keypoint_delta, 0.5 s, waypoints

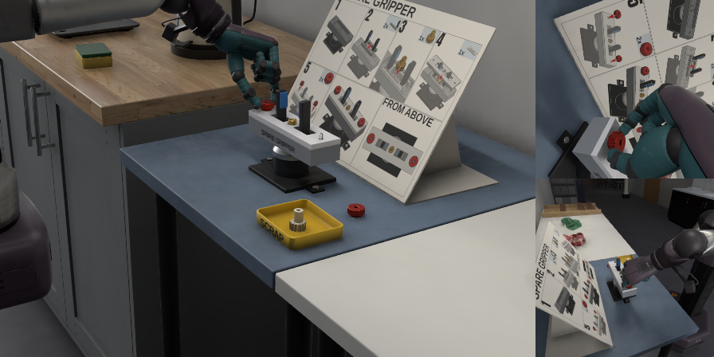R -1 467 1459, 32 84 -44, 80 0 59, 9, tips 17 30 124, 15 64 125, 6 43 63, -10 41 57, -22 41 51. Base. Camera 577, 0 39 92, 100 -1 0

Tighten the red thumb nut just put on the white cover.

R509499504488500498477500482t500517495i503480493m500501499r499501499l500501499 B500500499
